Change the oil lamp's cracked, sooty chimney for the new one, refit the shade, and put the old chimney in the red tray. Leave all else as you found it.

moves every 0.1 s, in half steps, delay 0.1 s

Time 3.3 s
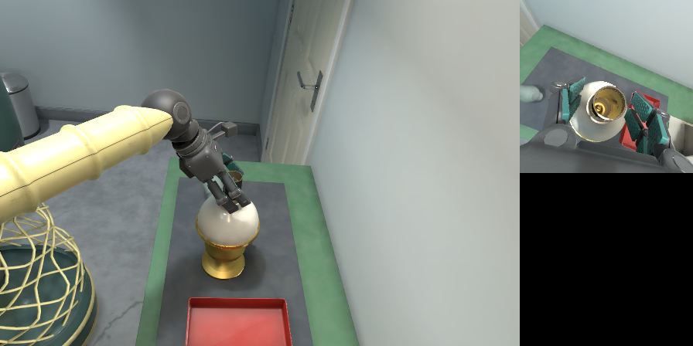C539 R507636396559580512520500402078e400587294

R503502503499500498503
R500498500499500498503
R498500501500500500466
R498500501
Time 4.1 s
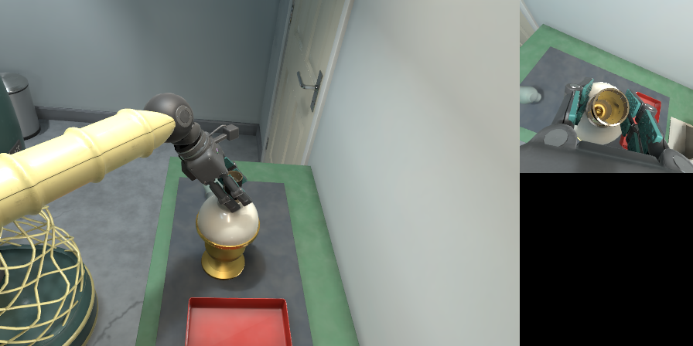C539 R507636396560579512520500402054e401587294

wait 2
R500486500
R500470500
R500442503
R500420503
R500406503e492474509
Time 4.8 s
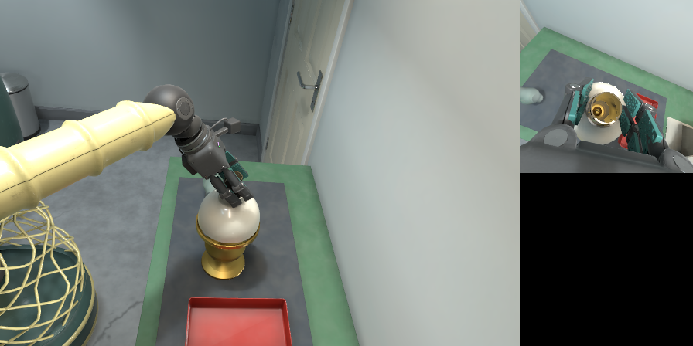C539 R508628396559579512521500402054e399583295

R500396503e493474511
R502398506
R507400512
R518416534
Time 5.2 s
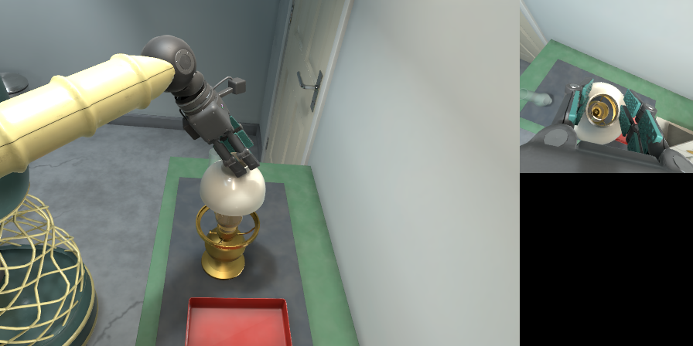C539 R508606397559580513521500402054e399576299

R526438551
R527468548
R518486534
R507496515
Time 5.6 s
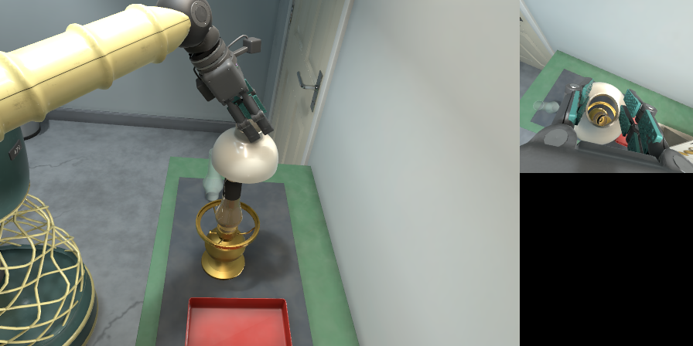C539 R513595406559580512520500402054e404569308

R501498504
hold
hold
hold
hold
